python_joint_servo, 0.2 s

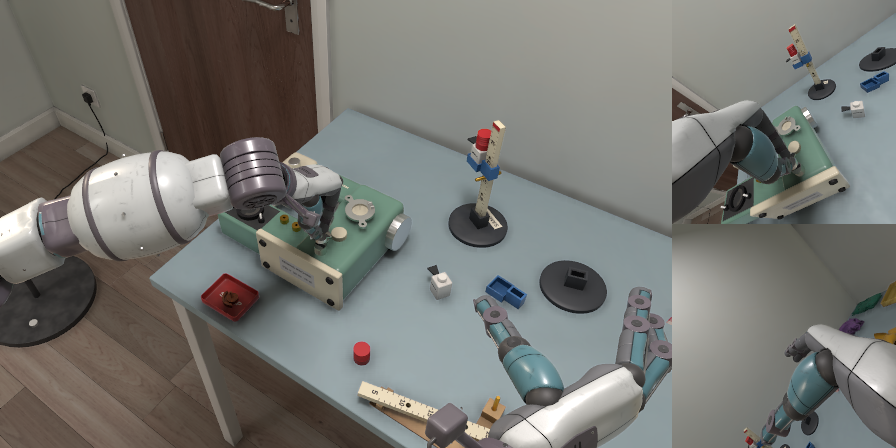R joints 100 37 -32 139 9 -103 126, 710 -155 450, 87 47 -15, 49 -86 13, 119, tips 21 -14 152, 30 130 154, 6 130 155. L joints 125 53 -78 98 60 -74 47, 881 280 160, 6 4 -100, -100 -2 -6, 0, tips 22 -46 153, 25 -66 155, 9 -56 78. Torso joints 266. Base. Camera 314 -179 931, 55 41 -72, 58 -82 -2
right.servo_j([1.744, 0.647, -0.561, 2.422, 0.152, -1.799, 2.193])
right.gripper.move(0.119)
right.move_thumb(0.021, -0.014, 0.152)
right.move_index(0.030, 0.130, 0.154)
right.move_middle(0.006, 0.130, 0.155)
left.servo_j([2.181, 0.920, -1.354, 1.705, 1.047, -1.293, 0.818])
left.gripper.move(0.000)
left.move_thumb(0.022, -0.046, 0.153)
left.move_index(0.025, -0.066, 0.155)
left.move_middle(0.009, -0.056, 0.078)
torso.move(0.266)
base.move(0.000, 0.000, 0.000)

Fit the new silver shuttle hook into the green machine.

left.servo_j([2.187, 0.933, -1.365, 1.686, 0.986, -1.361, 0.933])
left.move_thumb(0.024, -0.056, 0.150)
left.move_index(0.027, -0.056, 0.151)
